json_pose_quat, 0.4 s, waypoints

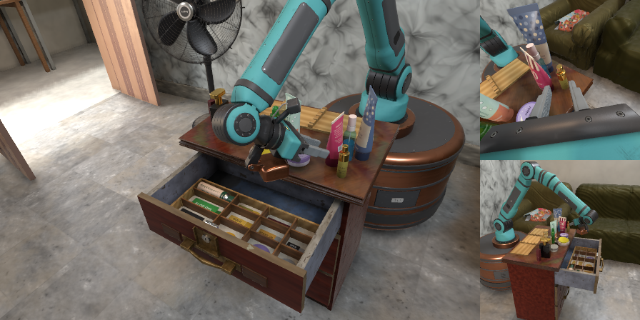R 708 179 720, -79 36 -50, 41 91 0, 34. Camera 1217 555 1152, -47 -65 -59, -77 63 -8
{"arm": {"position": [0.708, 0.179, 0.720], "rotation": [0.490, -0.182, -0.846, -0.107], "gripper": 0.034}}

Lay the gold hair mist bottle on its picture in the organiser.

{"arm": {"position": [0.684, 0.196, 0.709], "rotation": [0.502, -0.168, -0.842, -0.101]}}
